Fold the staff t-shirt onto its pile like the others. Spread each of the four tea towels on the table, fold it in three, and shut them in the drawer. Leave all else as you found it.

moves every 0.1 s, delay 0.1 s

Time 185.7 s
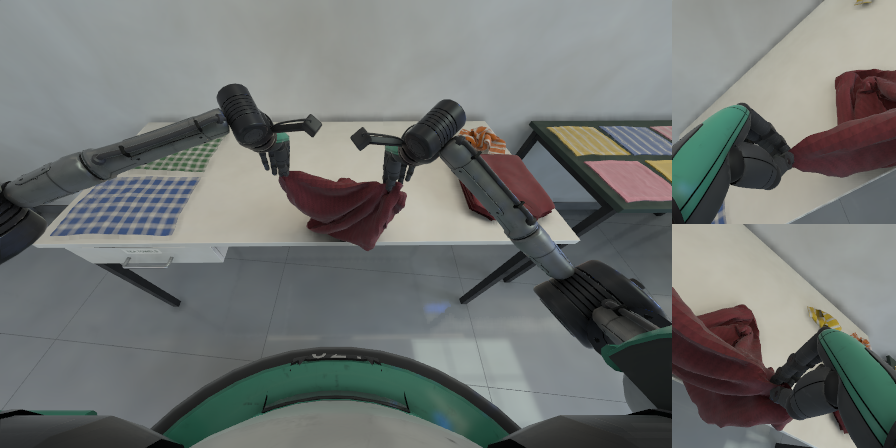C552 R529590350500600501501499600000t515536624i522548625m505550625r487547622l472549610e589578276 L467588358500600500500500400000t517451621i516439626m504453621r488450622l472448609e396546287 E500552

R500502505499499500500
R500502505
hold
hold
hold
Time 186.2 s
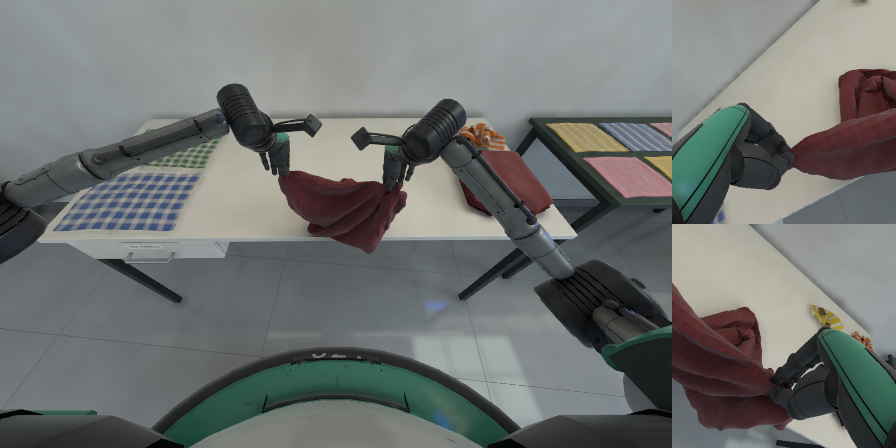C553 R529591350500600500500500600000t515536624i522548625m505550625r487547622l472549610e589578274 L467589358500600499500499400000t517451621i516439626m504453621r488450622l472448609e396546284 E500552

hold
hold
hold
hold
hold
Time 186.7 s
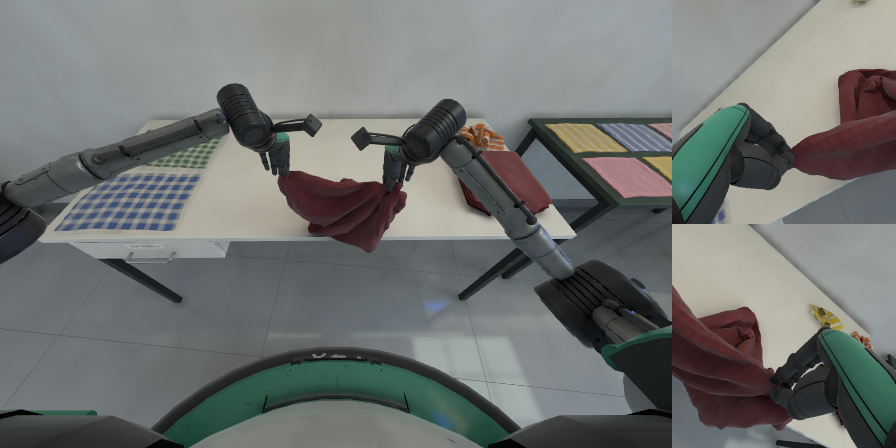C553 R529590350500600500500500600000t515536624i522548625m505550625r487547622l472549610e589578275 L467589358500600500500500400000t517451621i516439626m504453621r488450622l472448609e396546285 E500552

hold
R500502496 L500502496
R500506494500499500500 L500506493500501500500
R500512490500497500500 L500513488500503500500
R500518486500496500500 L499518484500504500500
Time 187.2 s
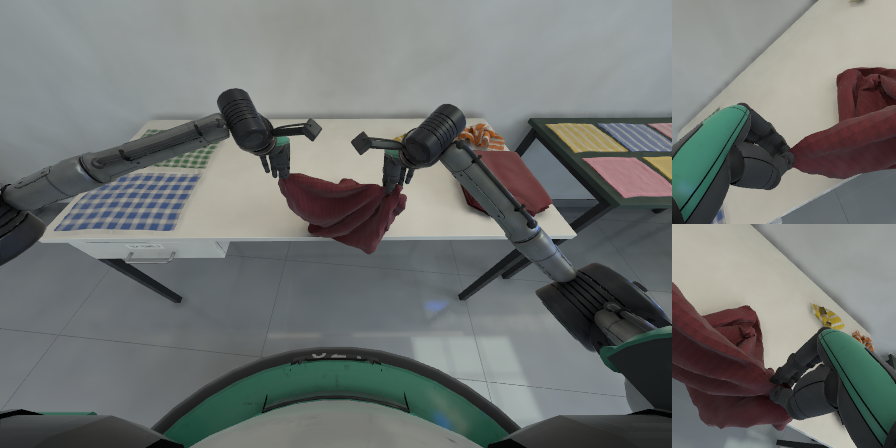C553 R529593348500600500498500600000t515536624i522548625m505550625r487547622l472549610e590579273 L467591356500600500498500400000t517451621i516439626m504453621r488450622l472448609e395547284 E500552

R500524481500495500500 L499524479500505500500
R499527479500495500500 L500527476500506500500
R499529479500495500500 L500529476500506499500
R499530480499495500500 L499530477500506499500
R500531482499495500500 L499531478500506500500
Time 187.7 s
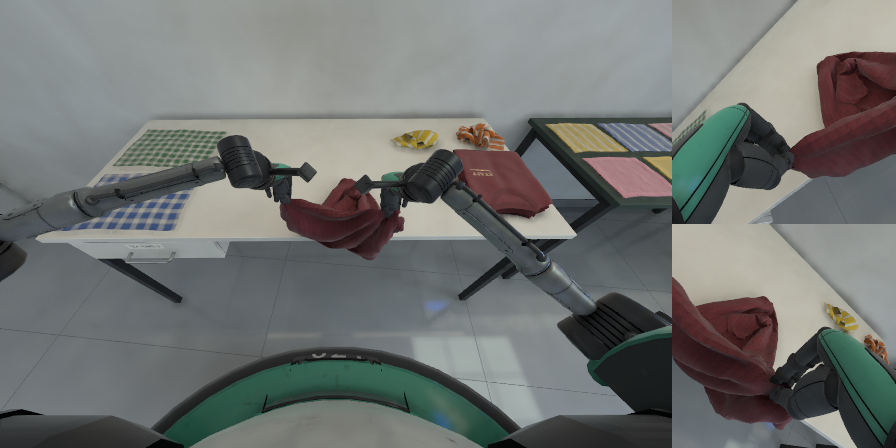C553 R529607338500600500490500599000t515536624i522548625m505550625r487547622l472549610e596582262 L467605345500600500488500401000t517451621i516439626m504453621r488450622l472448609e390552276 E500552

R500531483500495500500 L500531479500505500500
R500531484500495500500 L500532480500504500500e495506490
R500532484500496500500 L500532480500504500500
R501532486500497500500 L499532481500503500500
R501533486500497500500 L498533482500503500500
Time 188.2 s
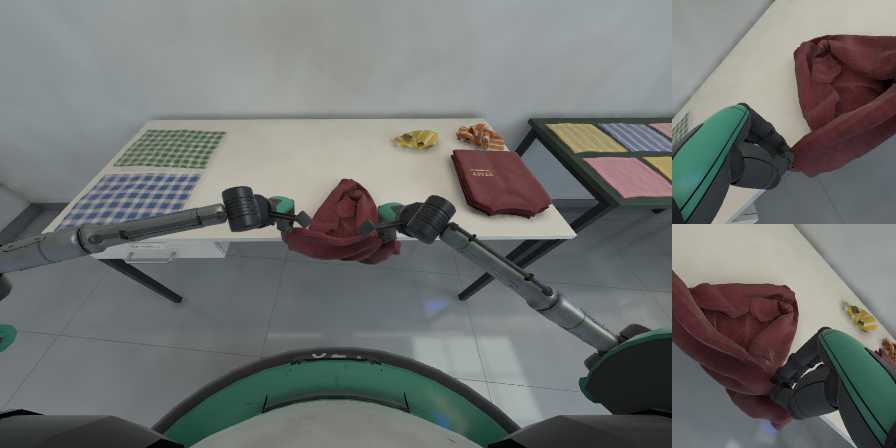C553 R529623330500600500482500598000t515536624i522548625m505550625r487547622l472549610e600584252 L467622334500600500480500402000t517451621i516439626m504453621r488450622l472448609e387556271 E500552

R501533487500497500500 L498534482500503500500
R501534487500497500500 L499534483500503500500
R501531489500497500500 L499531485500503500500
R501527491500497500500 L500526488500503500500
R501519495 L499519492
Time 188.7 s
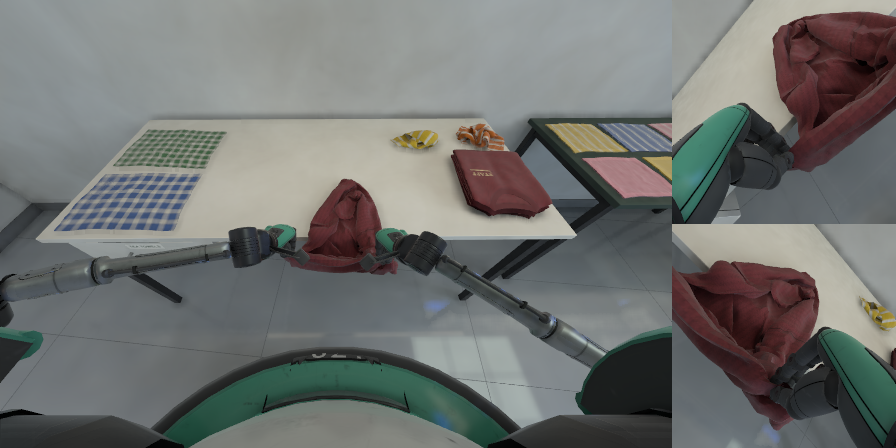C553 R530639324500600500477500597000t515536624i522548625m505550625r487547622l472549610e601585245 L466638326500600500475500403000t517451621i516439626m504453621r488450622l472448609e387561267 E500552

R501512497 L499512495
R500505499 L500505497
L500502499
L500500500
hold
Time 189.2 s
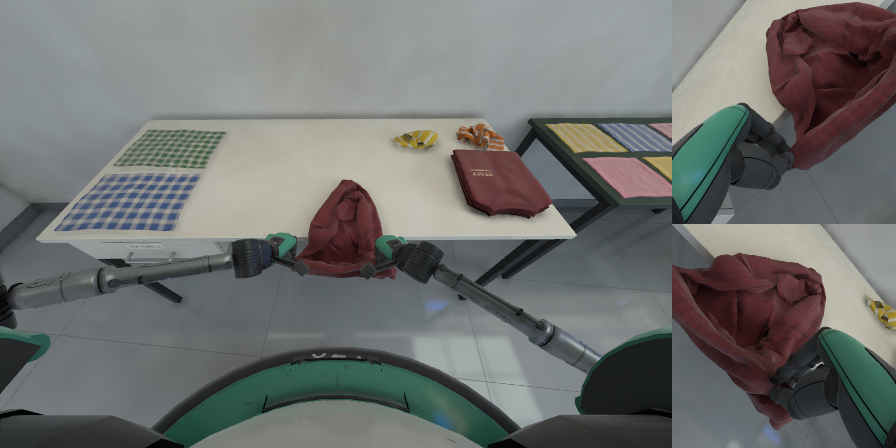C553 R530643323500600500477500597000t515536624i522548625m505550625r487547622l472549610e601585244 L466641325500600500475500403000t517451621i516439626m504453621r488450622l472448609e388563266 E500552

hold
hold
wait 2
R500496502 L500496501
R500491504501499501500 L500491503501501499500
R500482508502499501500e505495507 L500483507502501499500e496491503
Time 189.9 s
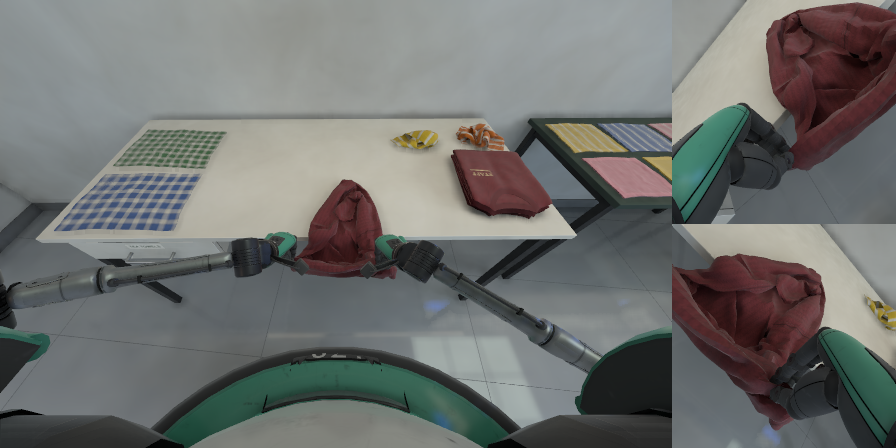C553 R530642324500600500477500597000t515536624i522548625m505550625r487547622l472549610e601585244 L466640325500600500475500403000t517451621i516439626m504453621r488450622l472448609e387563266 E500552

R501475511503500501500e505494509 L500477511503500499500
R501468514504500501500e504494510 L500470514504500499500
R500464517505500501500e503494510 L500466515504500499500
R500462517504500501500 L500463516504500499500
R500462517504500501500 L500463516505500499500
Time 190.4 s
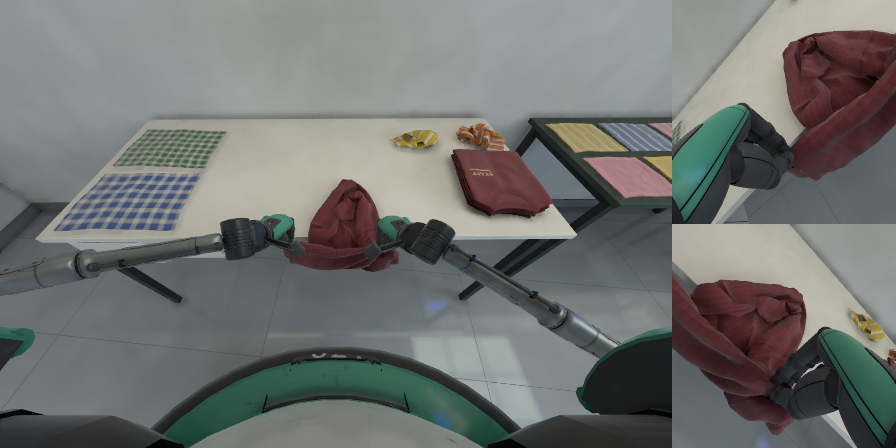C553 R530625332498600507476492597000t515536624i522548625m505550625r487547622l472549610e603582249 L466625333502600507474507404000t517451621i516439626m504453621r488450622l472448609e385556267 E500552

R501462517505500501500 L500464516505500499500
R501463517505500501500 L500463516505500499500
R501462517506500501500 L500463516505500498500
R500462517507500502500 L500463517507500498500
R500462517508500502500 L500463517508500498500
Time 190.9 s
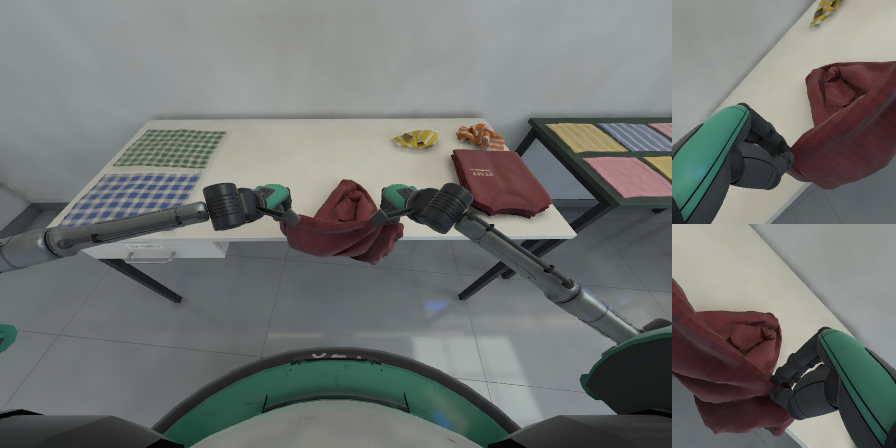C553 R530606341496598517477482596000t515536624i522548625m505550625r487547622l472549610e603579255 L466606341504598517475518405000t517451621i516439626m504453621r488450622l472448609e383551268 E500552

R500462517508500502500 L499463517508500498500e497488502
R501462517509500502500 L499463518508500497500e497487502
R501463518509500502500 L499463518509500497500
R502463518509500502500 L499463518509500497500
R501463518509500502500 L499463518509500498500
